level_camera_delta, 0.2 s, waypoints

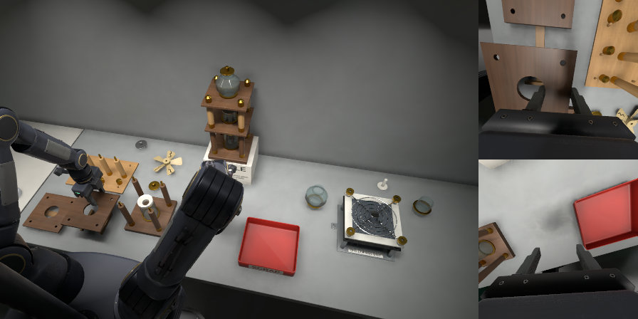R -84 906 531, 0 100 1, 90 0 -43, 72. L -559 978 649, 0 100 0, 22 0 98, 50. Base. Camera 1887, -2 77 64, 100 2 0

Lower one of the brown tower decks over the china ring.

R500500500 L520446505500500500490 B500500500
